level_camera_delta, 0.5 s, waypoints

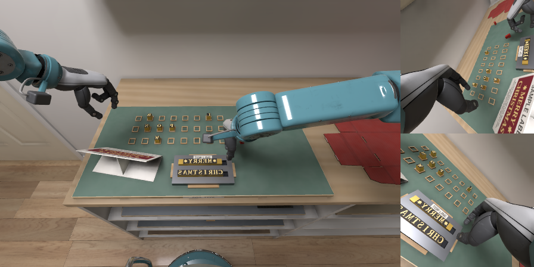R 82 425 273, -1 98 -19, 0 19 98, 14, tips 15 26 125, 15 67 126, 6 44 74. L -255 327 342, 0 100 0, -57 0 -82, 18, tips 15 -24 124, 16 -70 125, 7 -44 74. Base. Head 0 52. Camera 518, 0 78 62, 100 0 0

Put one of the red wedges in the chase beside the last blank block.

R514501516502456487499t500501500i500500500m500500500 L500500500500500500499t500500500i500501499m500500500 B500500500 E499500
